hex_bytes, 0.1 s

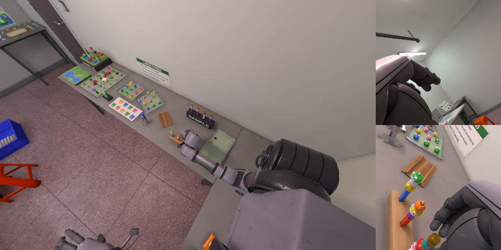R -18 820 360, 1 100 0, -34 1 94, 21, tips 15 28 124, 22 65 125, 5 65 125, -11 40 66, -27 38 59. L -378 599 -125, -77 61 20, 58 79 -19, 96, tips 15 12 123, 26 -105 124, 5 -106 125, -16 -106 122, -40 -102 103. Base. Camera 983, 0 87 50, 100 0 0

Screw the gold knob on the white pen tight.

8017F97FF80880557EC6B800800800800800800800800800800800800800800800800800800800800800000800800800800800800800800800800800800800800800800800800
